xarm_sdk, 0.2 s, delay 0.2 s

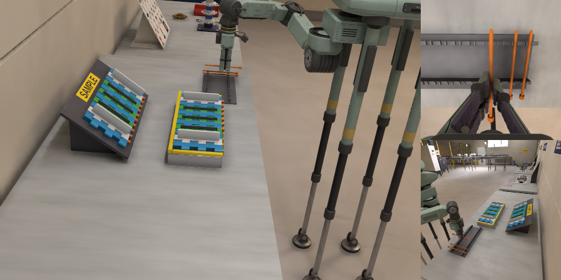R 591 -130 83, 0 0 -100, -2 -100 0, 4. Base. Camera 717 1834 769, -4 -88 -47, -100 1 7
arm.set_servo_cartesian([591.4, -130.3, 82.5, 179.9, -0.1, -1.1])
arm.set_gripper_position(28)
base.move(0.0, 0.0, 0.0)

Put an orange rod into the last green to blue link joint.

arm.set_servo_cartesian([556.4, -30.8, 81.1, 180.0, -0.1, -1.1])
arm.set_gripper_position(0)
base.move(0.0, 0.2, 0.0)
